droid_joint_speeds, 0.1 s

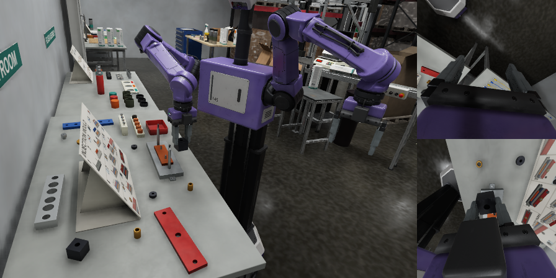R joints 124 14 64 103 -36 -82 30, 425 10 185, 1 1 -100, 93 -36 1, 40. L joints 158 -8 -67 108 50 -86 -48, 301 539 325, 0 0 -100, 0 100 0, 94. Torso joints 781. Base. Camera 1096 617 635, -73 -53 -44, -61 79 8

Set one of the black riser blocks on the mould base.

[0.18, 0.46, -0.18, 0.39, -0.07, 0.06, 0.11, 0.69, 0.00, 0.00, 0.00, 0.00, 0.00, 0.00, 0.00, 0.00, 0.001, 0.000, 0.000, 0.00]
